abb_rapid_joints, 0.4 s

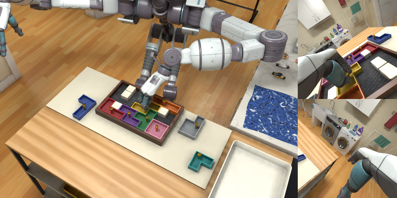R joints 134 72 -59 93 -99 94 -161, 715 -529 316, 0 0 -100, 100 0 0, 119, tips 21 -14 152, 30 130 154, 6 130 155. L joints 145 52 -104 129 -121 60 -110, 679 78 66, 12 -9 -99, -93 33 -14, 7, tips 21 -44 153, 34 -69 155, 8 -73 154. Torso joints 289. Base. Camera 1501 301 1092, -63 -16 -76, -27 96 2
T_ROB_R: MoveAbsJ [133.6,71.8,-58.5,93.1,-98.6,94.0,-161.5], vmax, fine, tool0;
T_ROB_R: g_MoveTo 119.0;
T_ROB_R: Set_thumb [21.3,-13.6,151.9];
T_ROB_R: Set_index [29.9,129.6,153.6];
T_ROB_R: Set_middle [5.7,130.3,154.5];
T_ROB_L: MoveAbsJ [144.9,52.4,-104.3,129.1,-121.1,59.6,-110.3], vmax, fine, tool0;
T_ROB_L: g_MoveTo 6.6;
T_ROB_L: Set_thumb [20.9,-44.2,153.1];
T_ROB_L: Set_index [34.2,-69.4,155.0];
T_ROB_L: Set_middle [8.0,-72.9,154.4];
Set_torso [289.4];
Set_base [0.0,0.0,0.0];

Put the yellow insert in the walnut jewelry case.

T_ROB_R: Set_thumb [21.2,-13.5,151.9];
T_ROB_R: Set_index [30.0,129.5,153.6];
T_ROB_L: MoveAbsJ [145.6,52.5,-103.8,129.1,-119.9,60.0,-110.9], vmax, fine, tool0;
T_ROB_L: g_MoveTo 29.1;
T_ROB_L: Set_thumb [20.8,-33.7,153.1];
T_ROB_L: Set_index [33.4,-83.2,154.0];
T_ROB_L: Set_middle [9.0,-83.7,154.3];
